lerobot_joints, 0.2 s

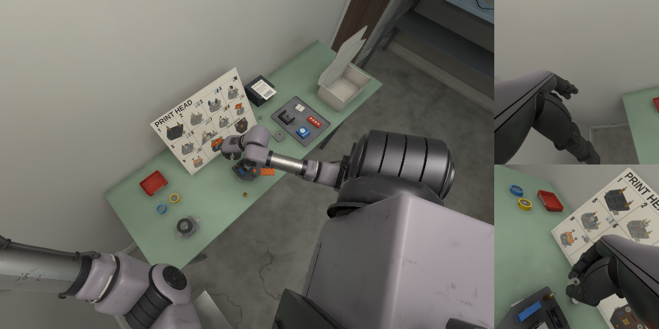R joints -18 21 108 20 -52 0, 389 -358 954, 0 0 -100, 99 11 0, 10, tips 15 33 124, 21 57 126, 5 59 125, -12 43 56, -28 40 51. L joints 49 -22 96 -23 -107 -2, 607 140 1349, 0 0 -100, -100 0 0, 96, tips 15 12 123, 26 -105 124, 5 -106 125, -16 -106 122, -40 -102 103. Torso joints 756. Base. Head -66 68. Camera 183 -52 1764, 15 -34 -93, -92 -40 0
{"right_j1.pos": -17.5, "right_j2.pos": 20.8, "right_j3.pos": 107.6, "right_j4.pos": 19.8, "right_j5.pos": -51.9, "right_j6.pos": -0.1, "right_grip.pos": 10, "right_thumb_x.pos": 15.5, "right_thumb_y.pos": 33.1, "right_thumb_z.pos": 124.4, "right_index_x.pos": 21.3, "right_index_y.pos": 56.6, "right_index_z.pos": 126.0, "right_middle_x.pos": 5.0, "right_middle_y.pos": 58.8, "right_middle_z.pos": 125.0, "right_ring_x.pos": -11.8, "right_ring_y.pos": 42.8, "right_ring_z.pos": 55.8, "right_little_x.pos": -27.7, "right_little_y.pos": 40.1, "right_little_z.pos": 50.9, "left_j1.pos": 48.9, "left_j2.pos": -22.2, "left_j3.pos": 95.6, "left_j4.pos": -22.6, "left_j5.pos": -107.1, "left_j6.pos": -2.2, "left_grip.pos": 100, "left_thumb_x.pos": 15.0, "left_thumb_y.pos": 12.0, "left_thumb_z.pos": 123.1, "left_index_x.pos": 25.9, "left_index_y.pos": -105.4, "left_index_z.pos": 124.4, "left_middle_x.pos": 5.0, "left_middle_y.pos": -106.2, "left_middle_z.pos": 125.3, "left_ring_x.pos": -16.1, "left_ring_y.pos": -106.4, "left_ring_z.pos": 121.7, "left_little_x.pos": -39.7, "left_little_y.pos": -102.0, "left_little_z.pos": 103.2, "t1.pos": 756.3, "forward.pos": 0.0, "left.pos": 0.0, "turn_left.pos": 0.0, "pan.pos": -66.4, "tilt.pos": 67.9}

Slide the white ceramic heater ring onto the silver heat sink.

{"right_j1.pos": -25.8, "right_j2.pos": 24.7, "right_j3.pos": 113.5, "right_j4.pos": 20.1, "right_j5.pos": -48.0, "right_j6.pos": 4.5, "right_grip.pos": 0, "right_thumb_x.pos": 16.7, "right_thumb_y.pos": 44.6, "right_thumb_z.pos": 121.4, "right_index_x.pos": 20.3, "right_index_y.pos": 49.7, "right_index_z.pos": 123.7, "right_middle_x.pos": 5.0, "right_middle_y.pos": 54.0, "right_middle_z.pos": 123.0, "right_ring_x.pos": -11.6, "right_ring_y.pos": 42.1, "right_ring_z.pos": 56.4, "right_little_x.pos": -27.4, "right_little_y.pos": 39.8, "right_little_z.pos": 51.0, "left_j1.pos": 48.9, "left_j2.pos": -22.2, "left_j3.pos": 95.6, "left_j4.pos": -22.7, "left_j5.pos": -107.0, "left_j6.pos": -2.2, "left_grip.pos": 100, "left_thumb_x.pos": 15.0, "left_thumb_y.pos": 11.9, "left_thumb_z.pos": 123.1, "left_index_x.pos": 25.9, "left_index_y.pos": -105.4, "left_index_z.pos": 124.4, "left_middle_x.pos": 5.0, "left_middle_y.pos": -106.2, "left_middle_z.pos": 125.3, "left_ring_x.pos": -16.1, "left_ring_y.pos": -106.4, "left_ring_z.pos": 121.7, "left_little_x.pos": -39.7, "left_little_y.pos": -102.0, "left_little_z.pos": 103.2, "t1.pos": 756.2, "forward.pos": 0.0, "left.pos": -0.1, "turn_left.pos": 0.0, "pan.pos": -66.4, "tilt.pos": 67.9}
